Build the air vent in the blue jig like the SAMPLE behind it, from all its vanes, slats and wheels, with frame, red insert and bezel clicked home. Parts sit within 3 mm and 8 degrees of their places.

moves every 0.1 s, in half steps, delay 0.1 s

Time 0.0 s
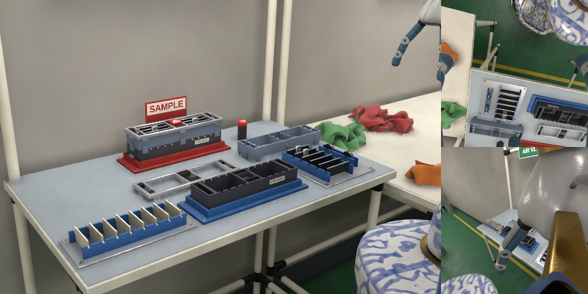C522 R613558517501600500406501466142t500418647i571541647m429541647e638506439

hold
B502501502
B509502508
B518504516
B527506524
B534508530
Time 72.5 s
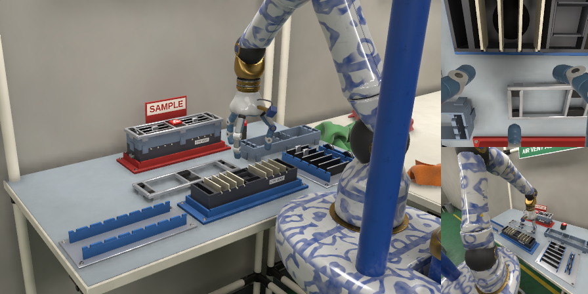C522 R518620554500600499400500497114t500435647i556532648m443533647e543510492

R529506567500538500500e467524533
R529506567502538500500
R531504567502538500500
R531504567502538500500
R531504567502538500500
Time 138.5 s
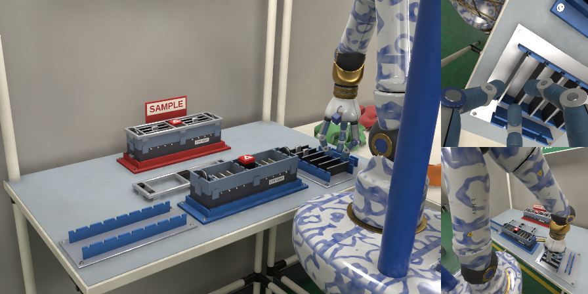C522 R577625554500600499440500580021t500482647i516509646m484509647e577505497

R502534501t500501499i498499499m502499499
R502528500t500502499i497498499m503499499
R502522500t500501500i499499500m501500500
R500514500t500502500i498498499m502499499
hold
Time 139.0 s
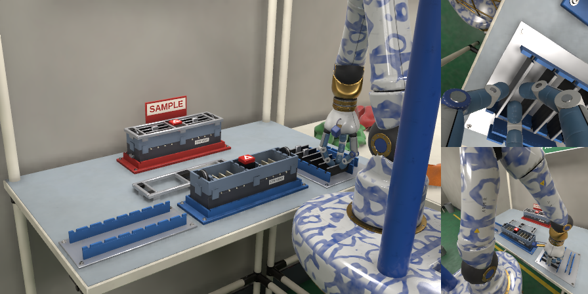C522 R578632554500600499440500580014t500485646i513507646m486508646e574507502

Rt500500501i500500501m501499501
Rt500501500i499500500m501499500
Ri500500501m499500501
Rt500505500i496498500m504498500
Rm503498501
Ri496498500m504498500
Rt500499500i496497500m504498500
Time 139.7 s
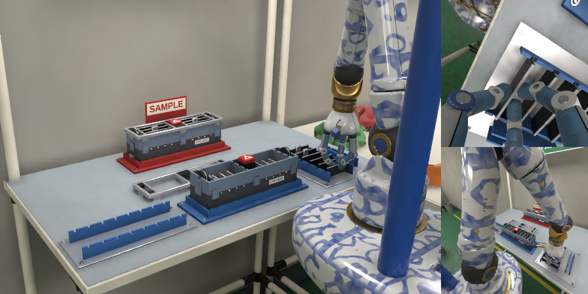C522 R577632554500600500440500580007t500489647i510506647m489506647e574507502

Rt500499500i496497500m505497500
Ri495497500
Ri500500499m505497500
Rt500504499i497498498m503498498
hold
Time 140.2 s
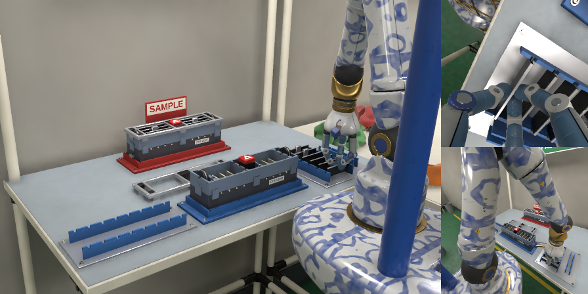C522 R577632554500600500440500580003t500487647i507504647m494504648e574507502

R500496500t500505498i495497498m503498497
R500480500
R500458500
R500430500t500503499
R500414500502502501500
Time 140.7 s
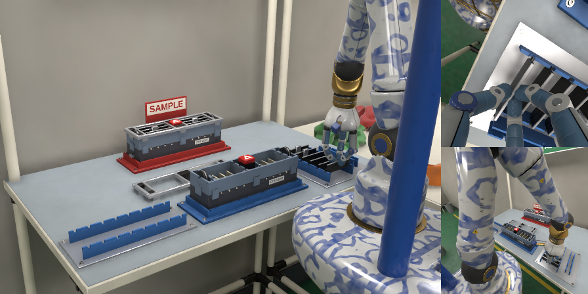C522 R577624554500600500440500580002t500489647i506504647m493504647e578504495

R497416497
R490430494502500501500
R475446490502500501500
R458456481503500503500
R439464472505500505500
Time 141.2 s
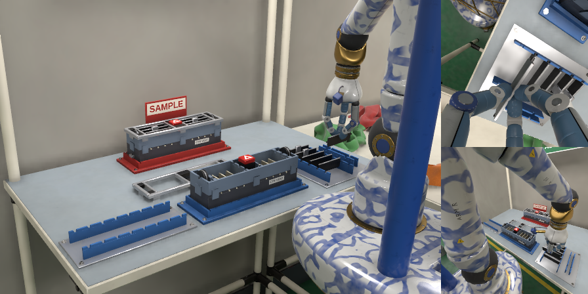C522 R574608552498600503440497580002t500488647i506504647m493504647e588502481

R425470465505500505500
R414478459505500505500
R407484457505500505500
R403488456506500507500
R400492455506498507500
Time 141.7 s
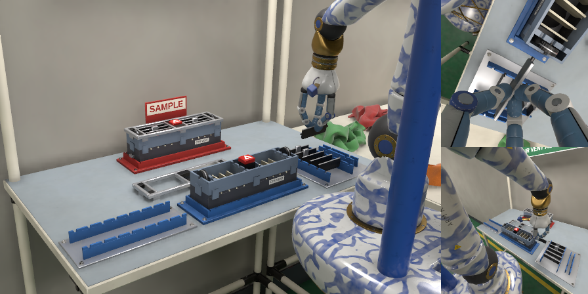C522 R553601543495600509441490580002t500488647i506504647m493504647e593502474

R400494455504498507500
R402496454504500507500
R402498454506500507500
R400500453506500507500
R400502455506500507500
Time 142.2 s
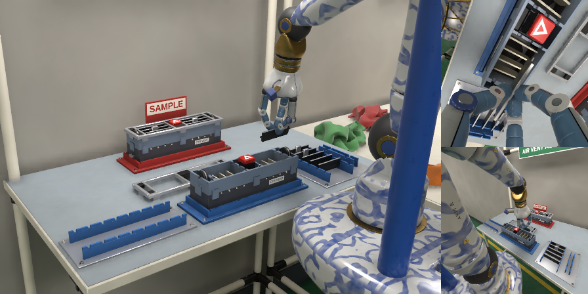C522 R527600530491599514441483579002t500488647i506504647m493504647e589502475

R400504455506500507500
R402508454506498507500
R407512459503498505500
R428520468
R452528479501500504500
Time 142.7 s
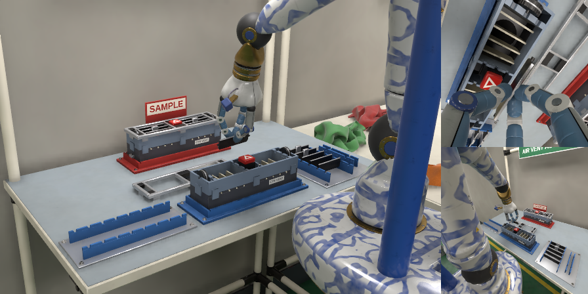C522 R502602519487597519441477578002t500488647i506504647m493504647e576502481

R477536489
R493538498
R500528500
hold
hold
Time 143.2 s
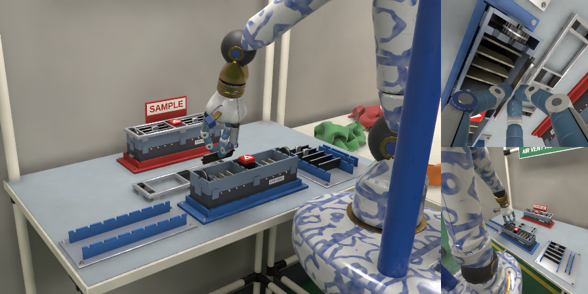C522 R498610517485597519442476578002t500488647i506504647m493504647e571503483

hold
R501514504494498501500
R503526505490496502500
R503530505492496502500
R500524502
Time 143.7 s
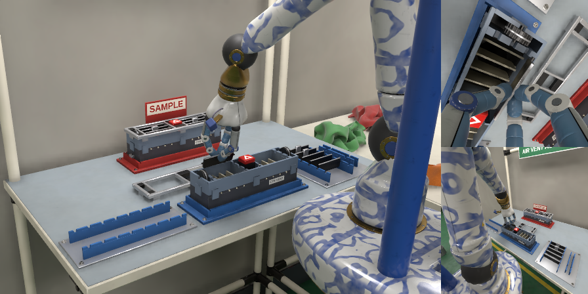C522 R498614518484598514440479577002t500488647i506504647m493504647e570504485

R500518500
R500514500
R502508500
hold
R500500500
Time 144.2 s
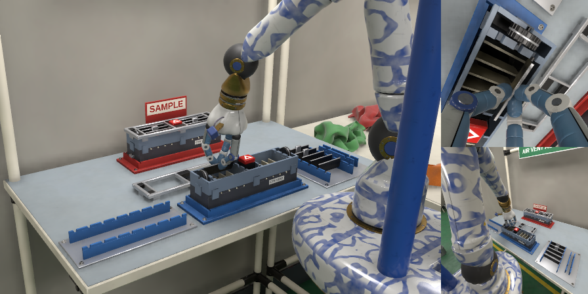C522 R498617518484598514440479577002t500488647i506504647m493504647e568504486

hold
hold
Rt500503499i497497499m503498499
Rt500501500i499499500m501499500
Rt500499500i501500500m499500500
Rt500499500i501501500m499501500
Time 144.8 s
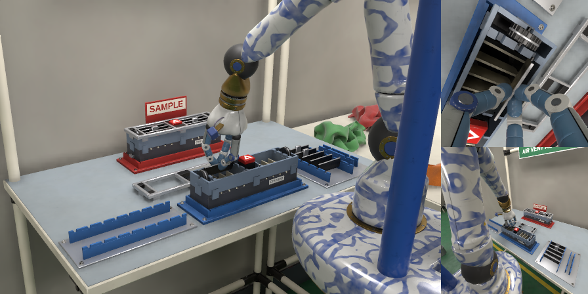C522 R498617518484598514440479577003t500488648i507504648m493504648e568504486

Rt500498499i502501499m498501499
Rt500498500i502502500m497502500
Rt500495500i506503500m494503500
Rt500497500i505503500m495503500
Rt500500499
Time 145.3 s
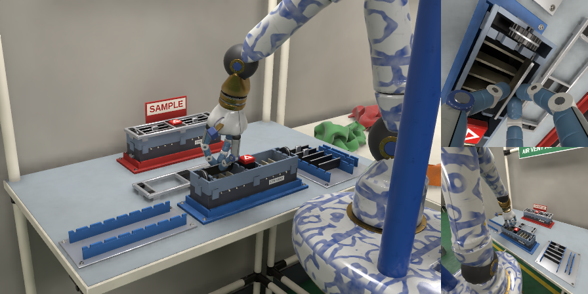C522 R498617518484598514440479577012t500484647i510507647m489506647e568504486

Ri502501499
R500496500
R500480500
R502464500
R509458504m501500500
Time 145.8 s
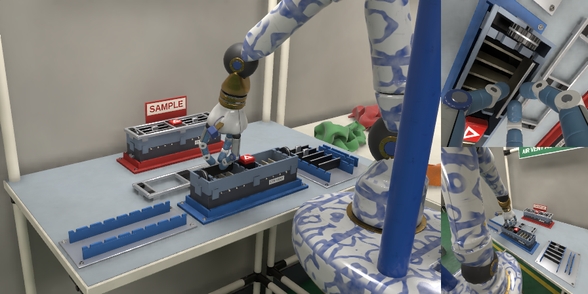C522 R498615518484598514440479577015t500484646i513508646m486508647e570504485

R519462512498500500500
R544470526498500499500
R569478539497500497500
R586484549497502495500
R593490553494502493500i500499500
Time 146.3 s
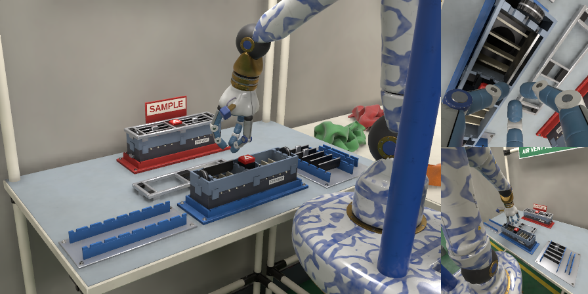C522 R512606525485598512440481578015t500485646i513508646m487508647e580502480

R596494555494500493500
R596498557496500493500
R596498555496502493500
R596500557496502491500
R596502557496500491500
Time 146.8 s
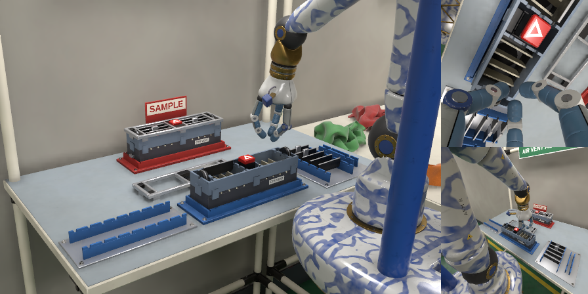C522 R534605538489599508440487579014t500485646i513507646m487508647e586502479

R596504557496500493500
R596508555496502493500
R596512555496502491500
R592518554496500491500
R582526548496500493500
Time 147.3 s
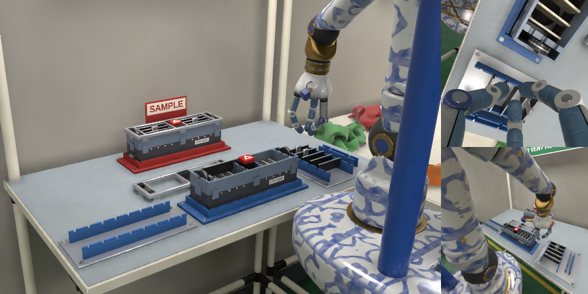C522 R559607552495600503440494580014t500485646i513507646m487508647e584502485

R568532541497502495500
R551540531499502494500
R530550519499500494500
R515560509
R505568503499500496500
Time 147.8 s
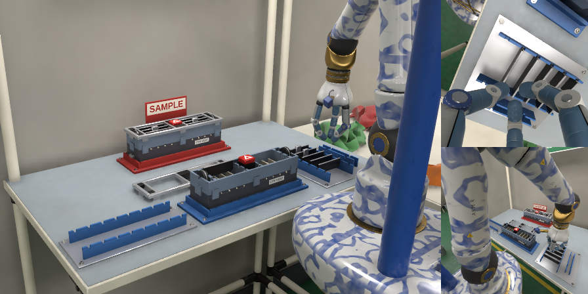C522 R572618560499600500440499580014t500485646i513507646m487508647e578505497

R500570500e467518549
R500556500
R500538500
R502518500
R500506498
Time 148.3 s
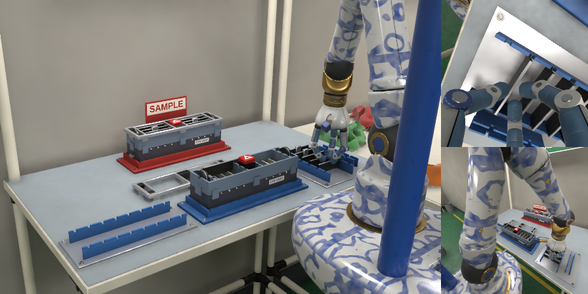C522 R573632560500600500440500580014t500485646i513507646m487508647e573508506

hold
hold
Rt500502500i498499500m503498500
Rt500505500i496498500m504497500
Rm505497500
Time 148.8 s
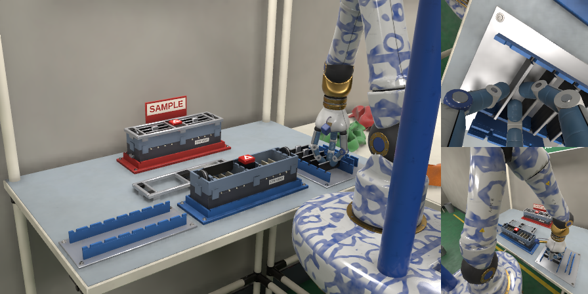C522 R573632560500600500440500580011t500486646i512507646m489507647e573508506

Rt500505500i496498500m505497499
Rt500500499i496498500m505497500
Rt500499500i496497500m501499500
Ri495497500
Ri497498500m501498499
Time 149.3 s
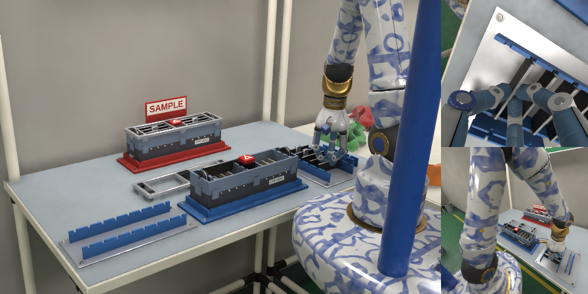C522 R573632560500600500440500580004t500487647i507504647m492505647e573508506

R500496500t500503499i497498498m505497498
R500480500
R500460500t500504499
R500434500500500502500m505497498
R500414500503500503500
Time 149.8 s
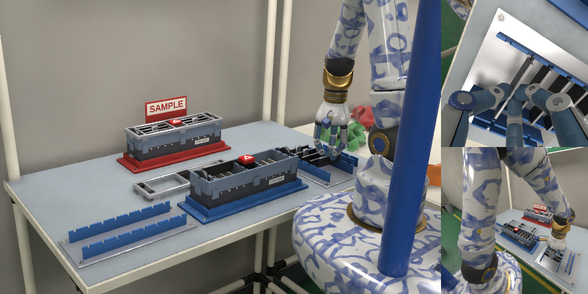C522 R573624560500600500440499580002t500488647i507504647m494504647e576506500

R497416497505500503500
R490428492505500503500t500503498
R474444488505500505500
R458452479505500505500
R439464472505500505500
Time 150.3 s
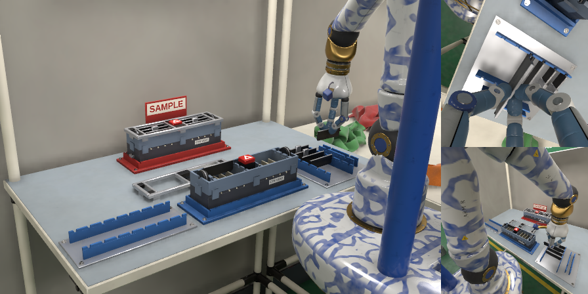C522 R568606558496600506440493580002t500488647i507504647m494504647e584502485

R423474465508500506500
R412484460508500508500
R407490455508500508500
R404496454508500508500
R405500456508500508500
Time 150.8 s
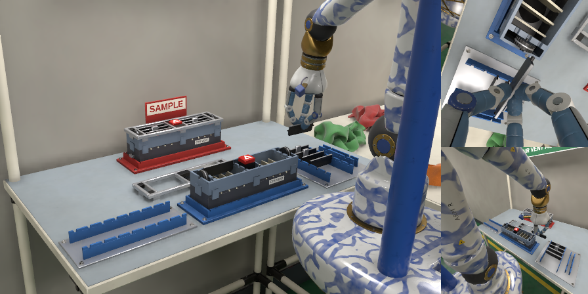C522 R545602547491599514441484579002t500488647i507504647m494504647e588502477

R407506457508500508500
R414512459508500508500
R435520469
R458528479
R480538493
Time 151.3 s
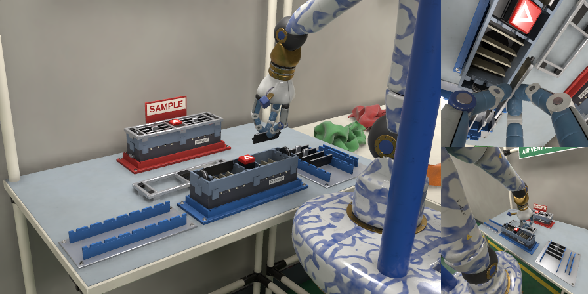C522 R526606538487597519442477578002t500488647i507504647m494504647e585502478

R493540498500500502500
R500526500
hold
hold
hold
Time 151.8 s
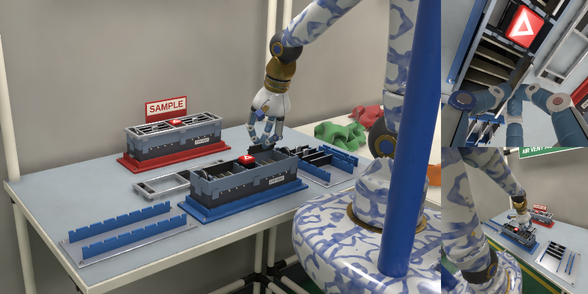C522 R525612538486597519442476578002t500488647i507504647m494504647e582502481

R502514500502500500500
R502528500506502499500
R500528498506502499500
R500520498504502499500
R501510498502500500500
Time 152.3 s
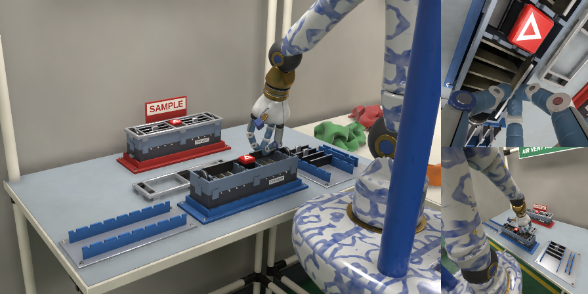C522 R525617538487597523443474578002t500488647i507504647m494504647e579502483

R500504500
hold
hold
Rt500502499m503498498
Rt500501500i499500500m501499500
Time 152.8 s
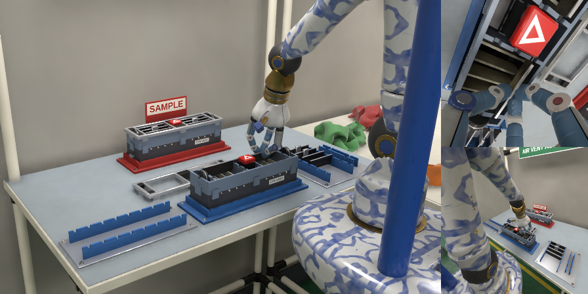C522 R525617538487596523442474577002t500488647i507504647m494504647e579502483

Rt500499500i501500500m499500500
Rt500499500i501501500m499501500
Rt500498500i502501500m498501500
Rt500498500i503502500m497502500
Rt500496500i504502500m496503500
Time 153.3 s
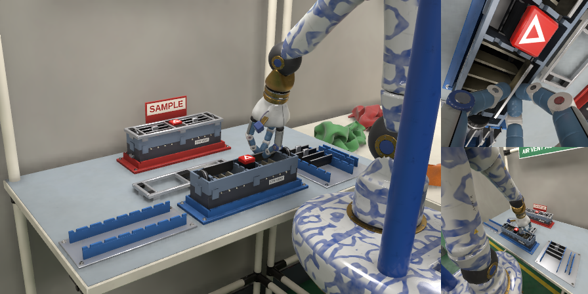C522 R525617538487596523442474577007t500485647i509505647m492505648e579502483

Rt500498500
Rt500500499i503502500m495503500
Rm497501499
R500496500
R500480500t500501500
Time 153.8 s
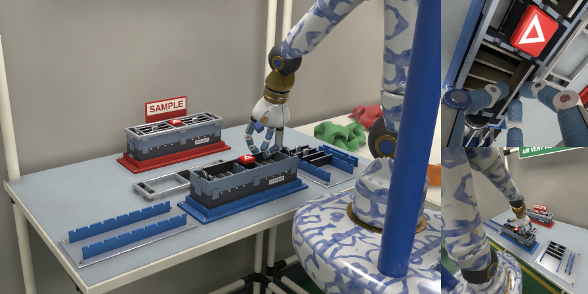C522 R525617538487596523442474577014t500484646i513507647m487508647e579502483

R502464501
R510458506500500498500
R519462512
R540470527495500497500
R564476542493500496500
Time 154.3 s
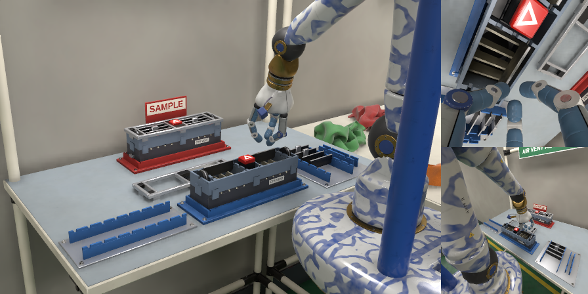C522 R530608541488597522442475578014t500485646i513508647m487508646e585502478

R579486553490500492500
R587494559488500493500
R591502562488500493500
R591506562488500493500
R586512557488500493500
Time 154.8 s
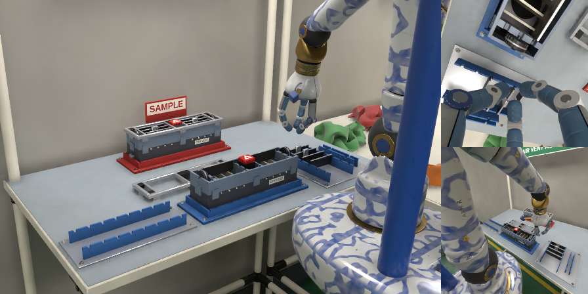C522 R552607555493599511441487579014t500485646i513508647m487508647e584502484

R581520554490500492500
R567532545492500492500
R549542533492500494500
R530556519492500494500
R515564511495500495500
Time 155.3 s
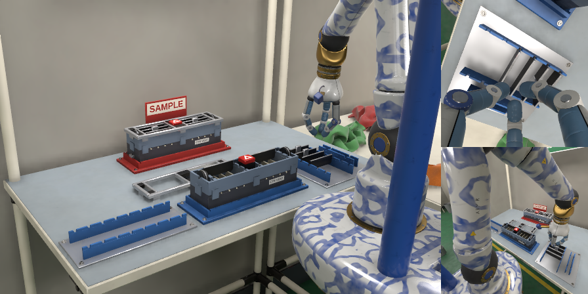C522 R568618566499600501440498580014t500485646i513508647m487508647e577505499

R505570505497500497500
R500570502498500499500
R498556500
R500538500
R500518498
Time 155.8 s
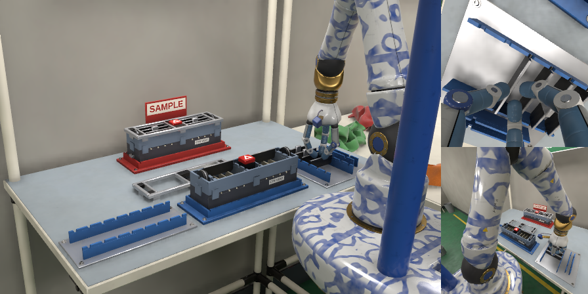C522 R568632566500600500440500580014t500485646i513508647m487508647e572510510

hold
hold
hold
Rt500502500i497498499m502499500
Rt500505500i495497499m504497500
hold
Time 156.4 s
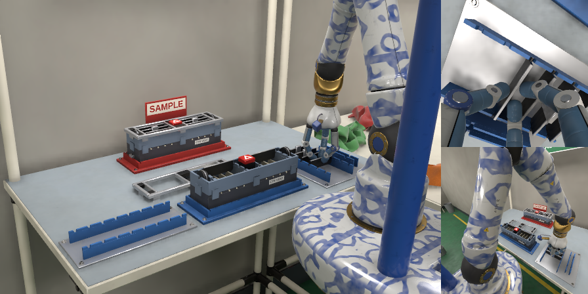C522 R568633566499600500440500580012t500486646i512507647m488507647e571510510

Rt500505500i496498500m504497500
Rt500499500i496498500m505497500
Rt500499500i496497500m505497500
Ri495497499m506497499
Rt500505498i498498498m503498498
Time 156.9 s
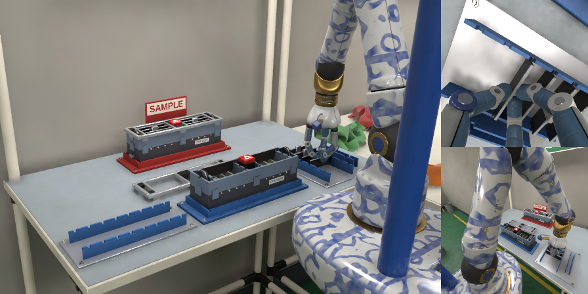C522 R568632566499600500440500580004t500487647i507504647m493504648e571510510

R502496500i498499498m503498497
R502478500i497498497
R500454500t500504499i497498498
R500428500500500498500
R500412498497500497500
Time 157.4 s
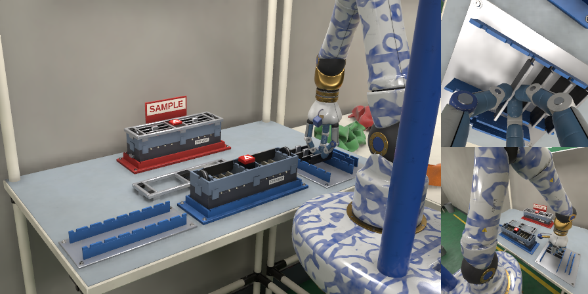C522 R568626566500600500440500580002t500489647i507505646m493504647e574507504

R492418494
R485434487495500497500
R470448477495500497500
R454458464493500496500
R438466447493500496500
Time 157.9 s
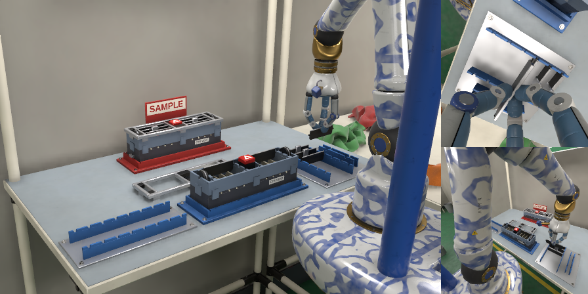C522 R564608562502600497440503580002t500489647i507505646m493505647e578504494

R423474437493500496500
R417482430493500496500
R412488427491500496500
R412492427491500496500
R410494426491500496500
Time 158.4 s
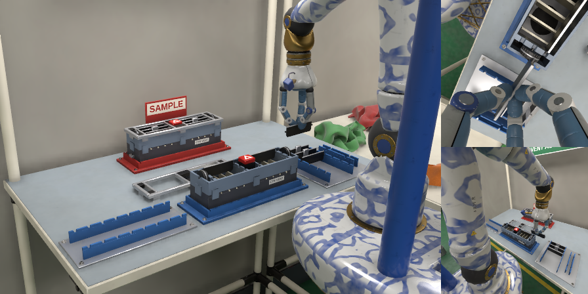C522 R543602545507599491440511580002t500489647i507505646m493505647e577503488

R410498426491500496500
R410500427491500496500
R410502427491500496500
R410504426491500496500
R412508427493500496500
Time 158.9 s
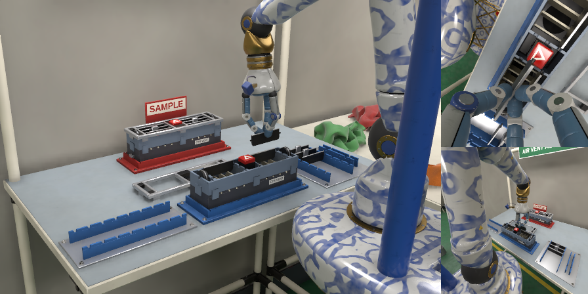C522 R520602525512598485441519578002t500489647i507505646m493505647e569504489

R417514432493500498500
R436520448494500499500
R456528465
R477538483e469510501
R492542494
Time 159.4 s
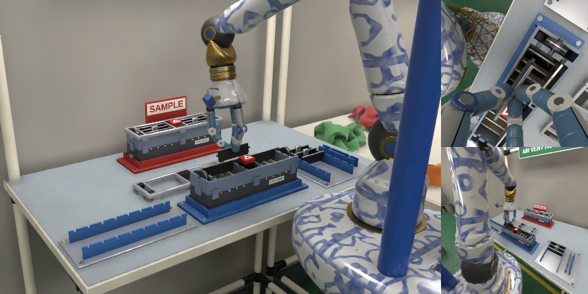C522 R504607511515597481441524577002t500489647i507505646m493505647e558507491

R500528500
hold
R500500502500500500500
R500500500
R500502500t500504498i497499499m503498499
